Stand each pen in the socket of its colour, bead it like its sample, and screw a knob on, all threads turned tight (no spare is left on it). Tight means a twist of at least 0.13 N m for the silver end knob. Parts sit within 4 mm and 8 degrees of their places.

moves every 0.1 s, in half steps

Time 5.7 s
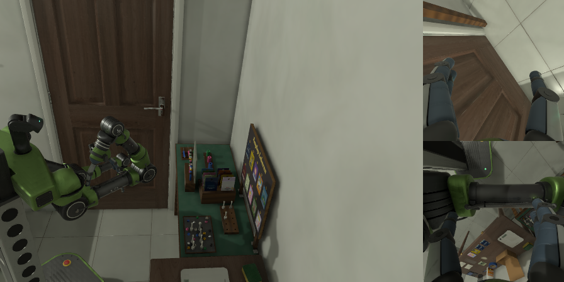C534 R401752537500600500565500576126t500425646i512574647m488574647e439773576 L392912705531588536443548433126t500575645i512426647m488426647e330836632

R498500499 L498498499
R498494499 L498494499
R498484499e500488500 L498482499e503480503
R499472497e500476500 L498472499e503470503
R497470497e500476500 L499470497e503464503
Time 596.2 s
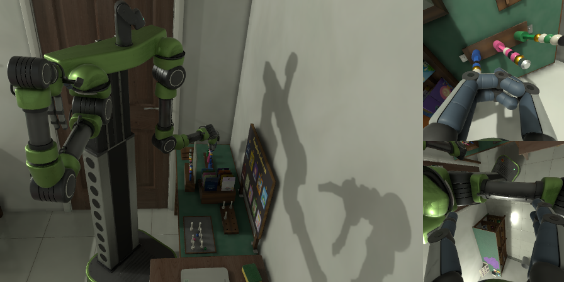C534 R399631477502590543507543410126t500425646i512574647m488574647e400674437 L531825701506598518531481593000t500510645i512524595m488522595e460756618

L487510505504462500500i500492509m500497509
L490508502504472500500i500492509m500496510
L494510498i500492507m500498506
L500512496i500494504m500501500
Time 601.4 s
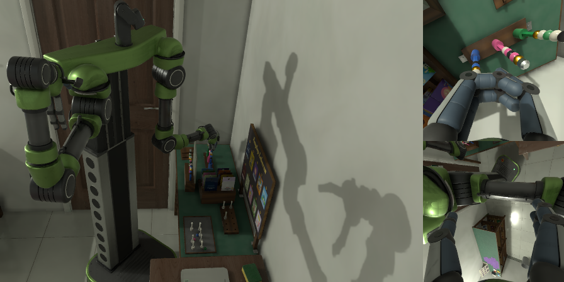C534 R399631477502590543507543410126t500425646i512574647m488574647e400674437 L531825702508598517535481592000t500511646i512522594m488525593e460756618

L489516506504460500500
L489510504506462501500i500498506
L492508503506474501500i500496509
L494508498504484502500i500493511
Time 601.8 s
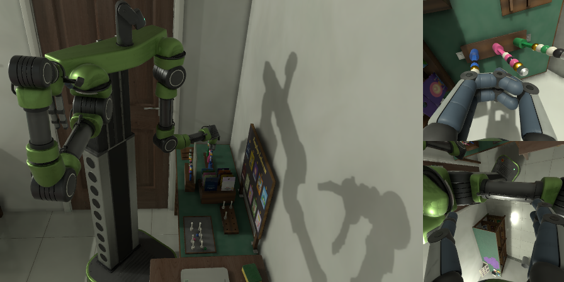C534 R399631478502590543507543410126t500425646i512574647m488574647e400674437 L530825702504598519517480596000t500510646i512523598m488523596e461756620

L497508497i500492510
L499508493
L502504496i500495503
L501496498
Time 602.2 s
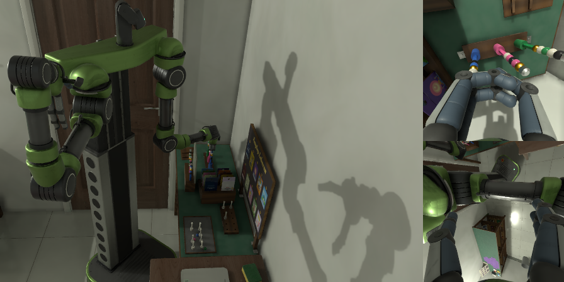C534 R399631477502590543507543410126t500425646i512574647m488574647e399674437 L530824701503598519515480597000t500509645i512518603m488522598e461756620

L502480501
L499464502i500506493m500501499
L499450502i500508490m500501498
L497448501
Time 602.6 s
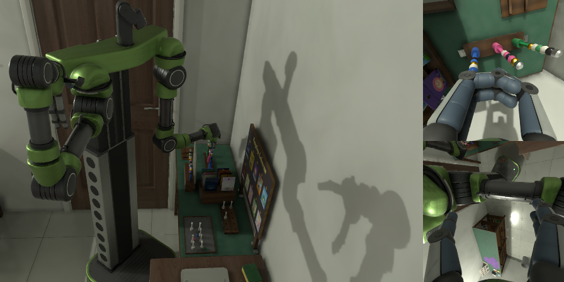C534 R400631478502590543507543410126t500425646i512574647m488574647e399674437 L530819701503598520516479597000t500509645i512522596m488523597e460756619

L499460502
L499478502
hold
hold
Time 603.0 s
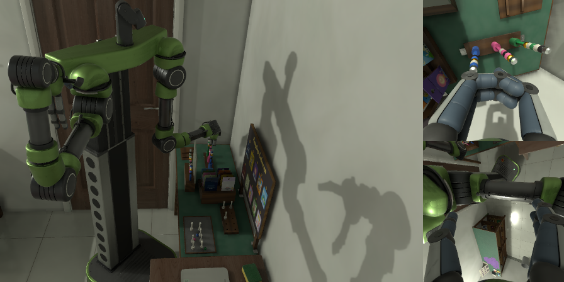C534 R399631478502590543507543410126t500425646i512574647m488574647e399674437 L530815701503598520516479597000t500509646i512523595m488523597e460756619

hold
hold
L500516496
L499532491501500498500
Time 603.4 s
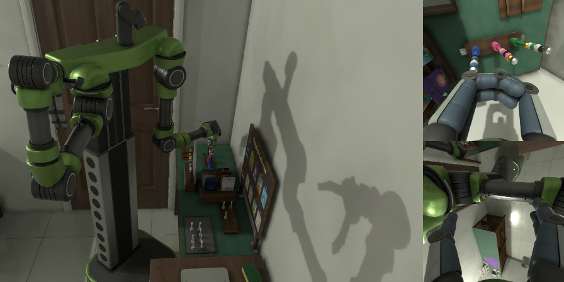C534 R399631478502590543507543410126t500425646i512574647m488574647e399674437 L530816701503598520516479597000t500509646i512523595m488523596e460756619

L499544491
L500544496
L500540500
L499530502
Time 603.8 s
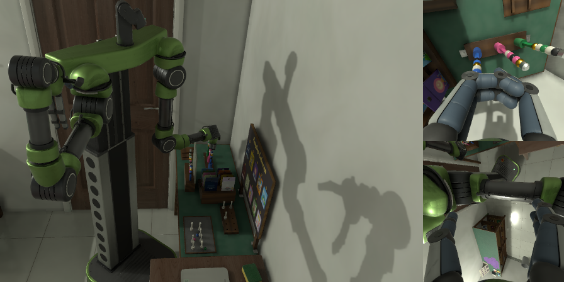C534 R399631478502590543507543410126t500425646i512574647m488574647e399674437 L530823700504598521516479596000t500509646i512523595m488523596e459756618

L499524502
L499518502
L498512504
hold
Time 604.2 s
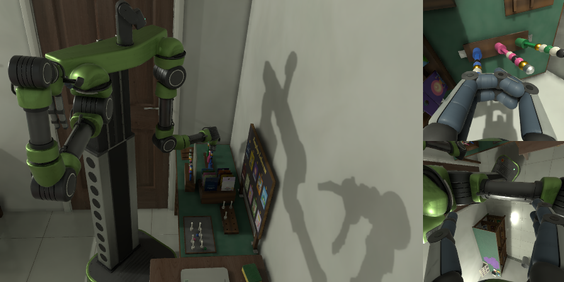C534 R399631477502590543507543410126t500425646i512574647m488574647e399674437 L530825700504598521516479596000t500509646i512524594m488523596e460756619

L498508506
L498506506
L499502506
L500494504
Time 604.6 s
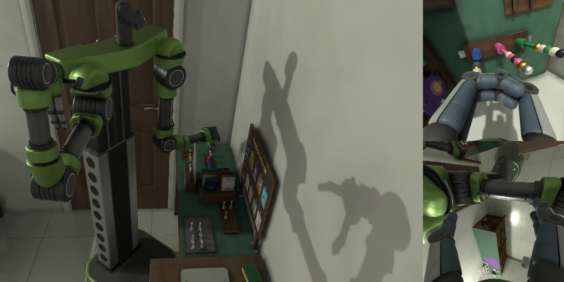C534 R399631477502590543507543410126t500425646i512574647m488574647e399674437 L530825700504598521516479597000t500510646i512524594m488523596e460756619

L505480504
L509462504
L511450505
L512446503
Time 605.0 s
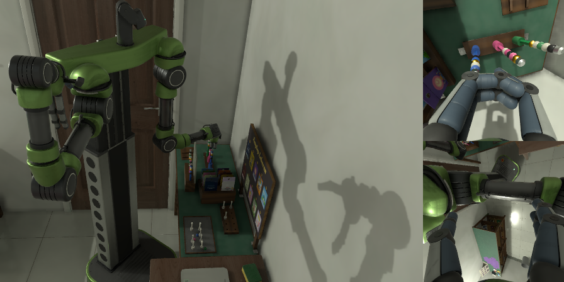C534 R399631478502590543507543410126t500425646i512574647m488574647e399674437 L532819701504598521515479596000t500510646i512523594m488523596e460756619

L507460503
hold
hold
L501498503
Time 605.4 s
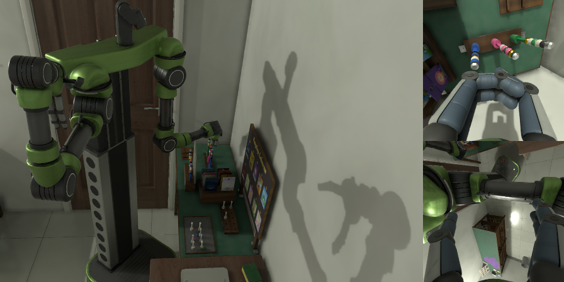C534 R399631478502590543507543410126t500425646i512574647m488574647e399674437 L533815701504598521516479596000t500510646i512523594m488523596e460756619

hold
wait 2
L488504502500486500500
L478508499500468500500
L470514498497436501500
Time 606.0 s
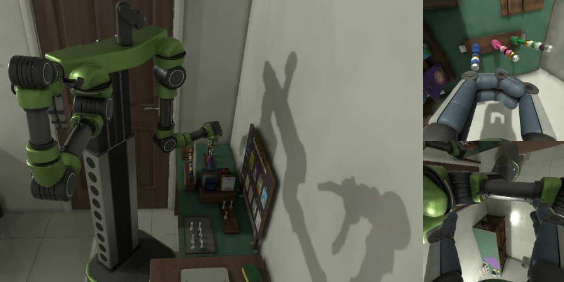C534 R399631478502590543507543410126t500425646i512574647m488574647e399674437 L532815700503598521510479597000t500510646i512523594m488523596e461756620

L470520498497410501500
L473524497500390500500
L476524494502382501500
L478524491501378503500
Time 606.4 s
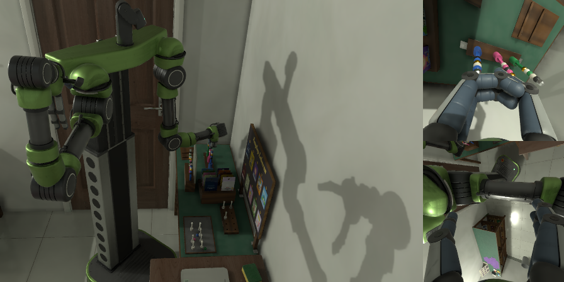C534 R399631478502590543507543410126t500425646i512574647m488574647e399674437 L527819699492598519460480589000t500510646i512523594m488523596e468756625

L480522487499382502500
L484520487499400502500
L488514488499424502500
L492514492499454502500
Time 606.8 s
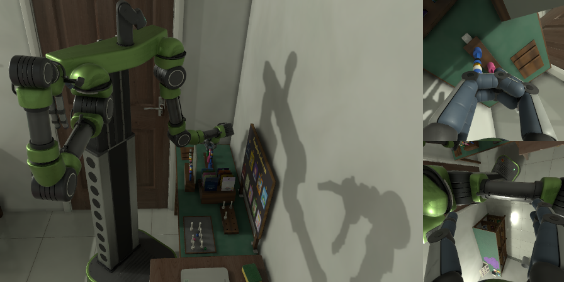C534 R400631478502590543507543410126t500425646i512574647m488574647e399674437 L524822697484598512420480557000t500510646i512523594m488523596e479755633

L495514496
L496516498
L497516497
L496520494
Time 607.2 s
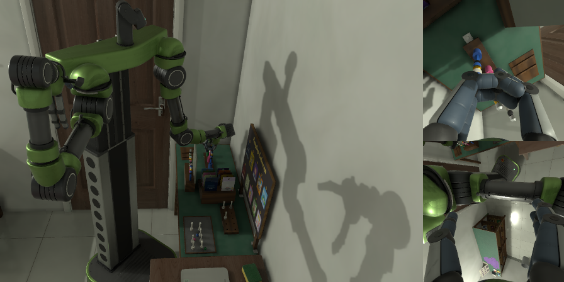C534 R399631478502590543507543410126t500425646i512574647m488574647e399674437 L523825696481598510413479545000t500510646i512524594m488523596e481754634

L495524491
L491530490
L491536492
L490538493
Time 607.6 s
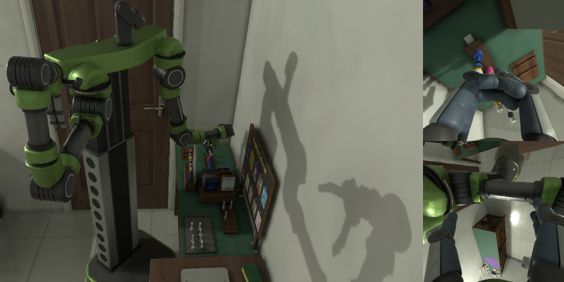C534 R399631477502590543507543410126t500425646i512574647m488574647e399674437 L523825695483598510413481545000t500510646i512524593m488524594e480754634

L492540499498506504500
L494540504499538506500
L495540511499576506500
L498538514501608507500
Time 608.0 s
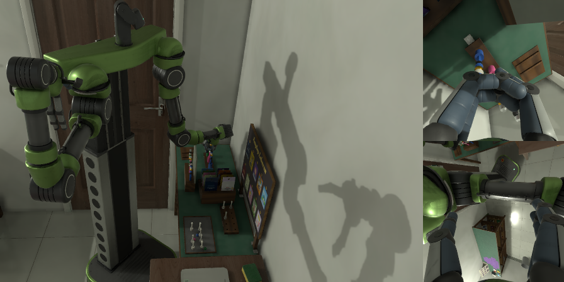C534 R399631477502590543507543410126t500425646i512574647m488574647e400674437 L524825696487598512420482557000t500511646i512524592m488525593e478755632

L502538516503624508500
L507538514503630508500
L510538511505632509500
L512538507506634507500
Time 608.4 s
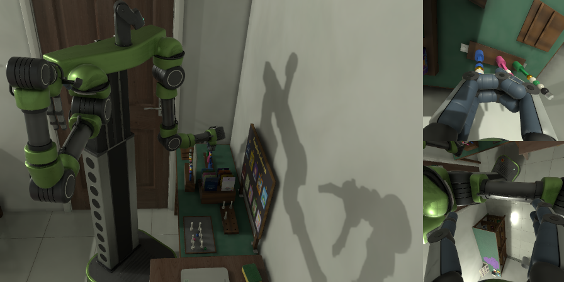C534 R399631477502590543507543410126t500425646i512574647m488574647e400674437 L526825699497598518473482595000t500511646i512524592m488525592e466756623

L513538506507628505500
L507538503507594503500
hold
L495536502506512501500
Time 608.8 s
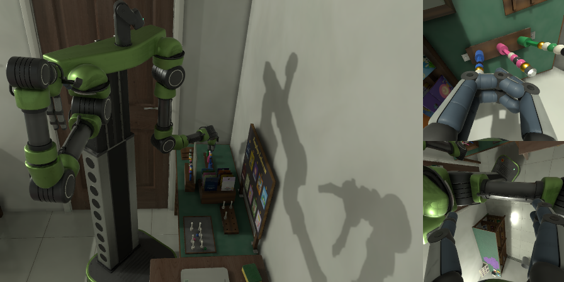C534 R399631477502590543507543410126t500425646i512574647m488574647e400674437 L529825699506598518527481595000t500511646i512523593m488526591e459756618

L490532502506486502500
L488526503504470502500
L488520503504462502500
L488514503504460502500
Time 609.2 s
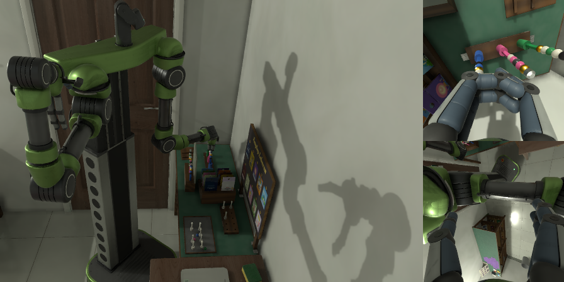C534 R399631477502590543507543410126t500425646i512574647m488574647e400674437 L529825700504598518517481597000t500511646i512523594m488525592e460756619

L490508502504462502500
L494506504504472502500
L499506506
L505506509
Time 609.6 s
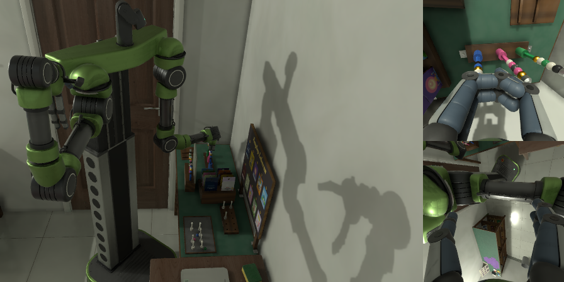C534 R399631478502590543507543410126t500425646i512574647m488574647e400674437 L528825700500598519500481598000t500510646i512523594m488524593e461756620

L511506509
L509500508
L508492506
L505478504
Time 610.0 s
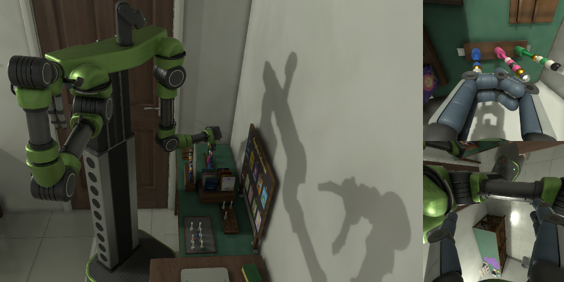C534 R399631477502590543507543410126t500425646i512574647m488574647e399674437 L529825701500598520499480598000t500510646i512523594m488523594e463756621

L501460503
L499450502
L497448501
L497462501
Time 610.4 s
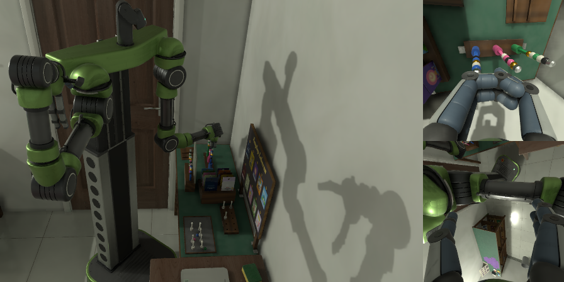C534 R399631478502590543507543410126t500425646i512574647m488574647e399674437 L530818701500598520499480598000t500510646i512523594m488523595e462756621

L499478502
hold
hold
hold
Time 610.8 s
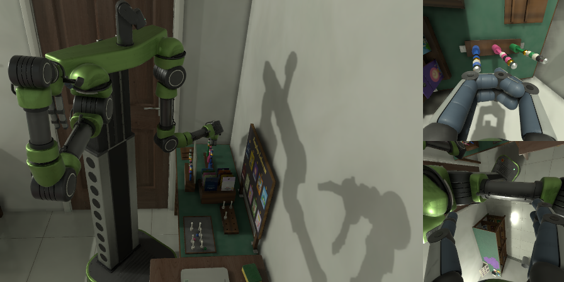C534 R399631478502590543507543410126t500425646i512574647m488574647e399674437 L530815701500598520499480598000t500510646i512523594m488523595e462756620

hold
L498516504
L498532504501500498500
L498544504
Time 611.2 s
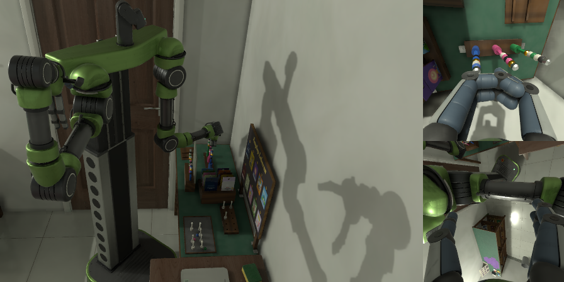C534 R399631478502590543507543410126t500425646i512574647m488574647e399674437 L530818701500598521499479598000t500510646i512523594m488523595e462756621

L499546502
L499540502
L499532502
L499524502
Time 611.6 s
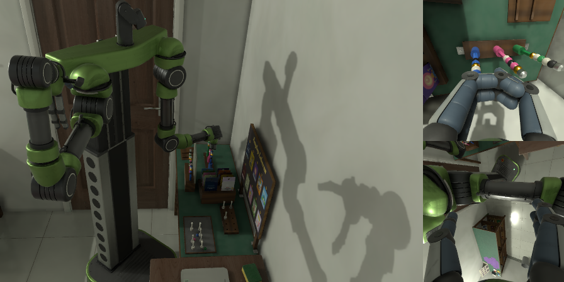C534 R399631478502590543507543410126t500425646i512574647m488574647e399674437 L530824701500598521499479598000t500510646i512523594m488523596e462756621

L497518501
hold
L496506498
L497506497
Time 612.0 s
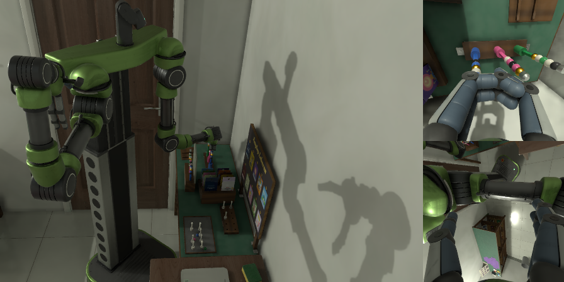C534 R399631477502590543507543410126t500425646i512574647m488574647e399674437 L529825701501598521499479598000t500510646i512524594m488523596e463756621

L497506497
L498502499
L500494500
L504478502
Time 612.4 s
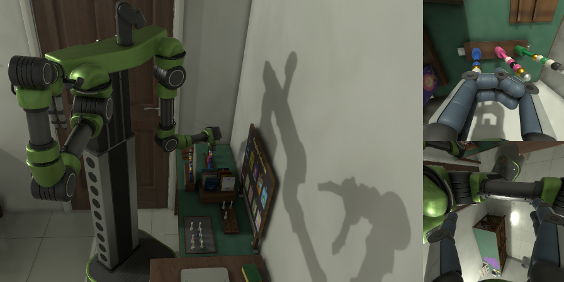C534 R399631478502590543507543410126t500425646i512574647m488574647e399674437 L529824700500598521499479598000t500510646i512524594m488523596e462756621

L509462504
L511450505
L511448505
L509460504
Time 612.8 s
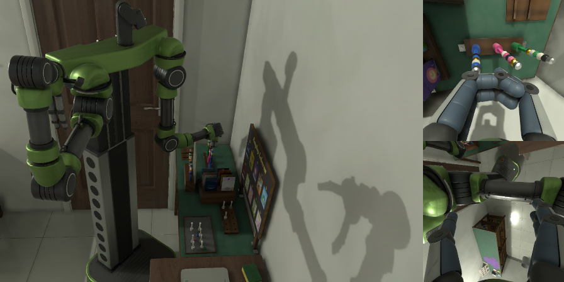C534 R399631478502590543507543410126t500425646i512574647m488574647e399674437 L531817701501598521499479598000t500510646i512524594m488523596e462756621

hold
hold
hold
hold
L496500505500490500500
